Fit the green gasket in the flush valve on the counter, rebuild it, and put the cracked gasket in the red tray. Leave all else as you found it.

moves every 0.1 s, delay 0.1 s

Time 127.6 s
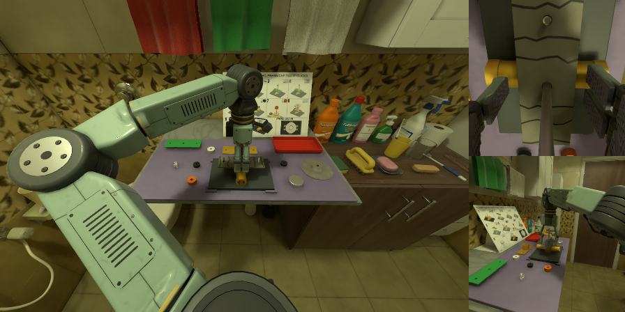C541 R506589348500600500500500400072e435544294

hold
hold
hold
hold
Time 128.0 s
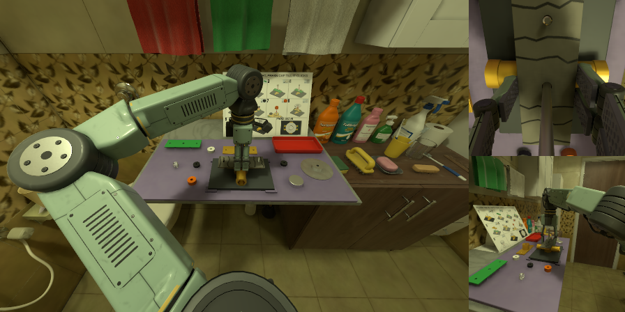C541 R506589348500600500500500400056e435544294

hold
hold
hold
R500491500
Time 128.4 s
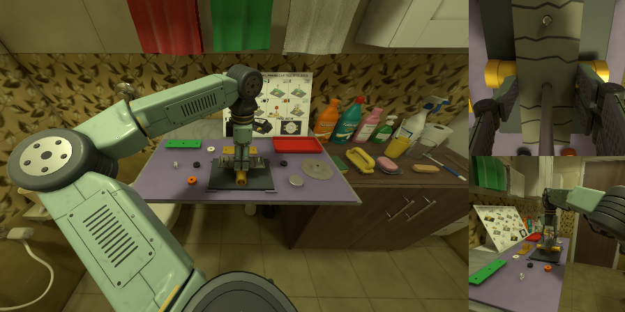C541 R506589348500600500500500400055e435544294

R500481500
R500472500
R500465500
R500456500
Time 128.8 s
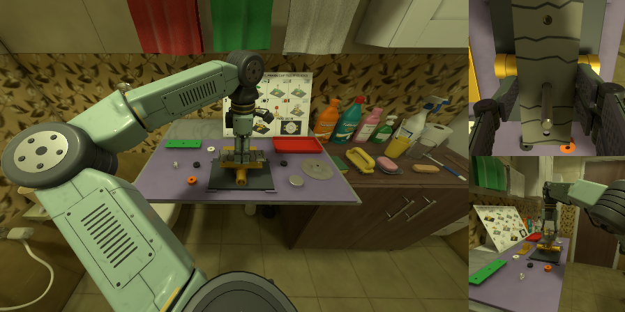C541 R506577348500600500500500400055e438540293

R501452500
R503457502
R507467505
R517480511
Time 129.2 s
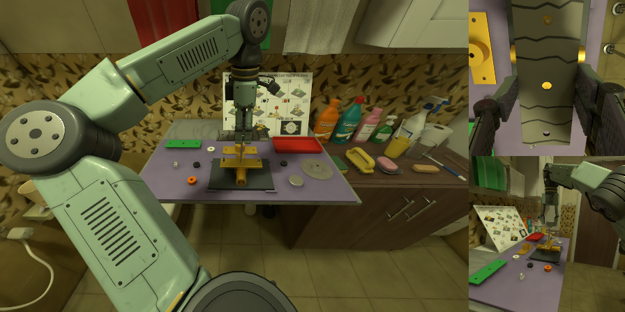C541 R507559349500600500500500400055e444532294

R528490518
R536497524e532503532
R541500528e537507536
R544502530
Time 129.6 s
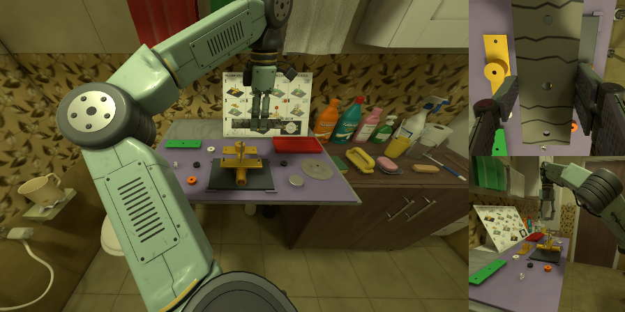C541 R522556359500600499500499400055e459531307

R544501529
R544500529
R544501530
R545503530
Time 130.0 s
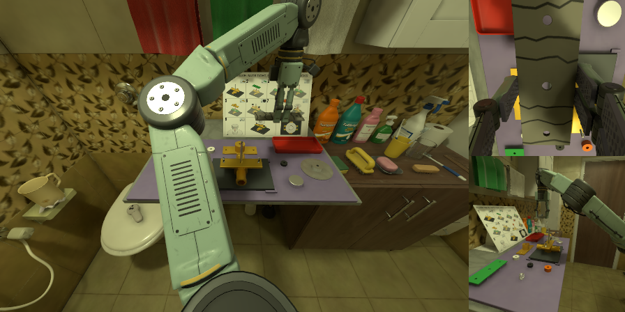C541 R541556372500600499500499400055e480532318

R544506529
R542513528
R540522527
R533532523
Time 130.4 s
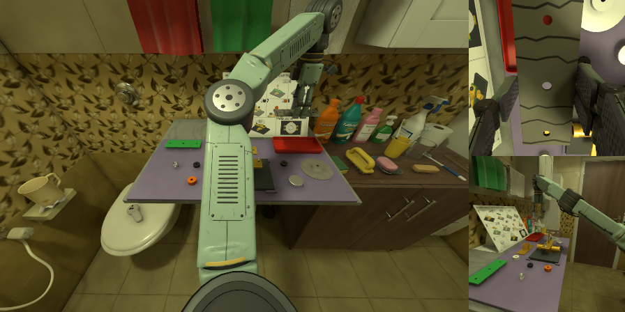C541 R560562384500600499500499400055e504536324

R526540519
R517547514
R510549508
R504541504
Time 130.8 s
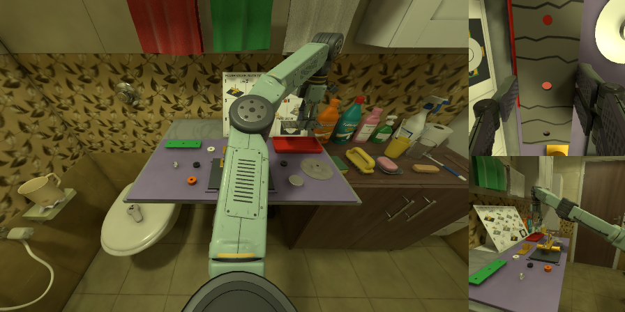C541 R568578390499600500500500400055e509543327

R501528501
R500515500
hold
hold
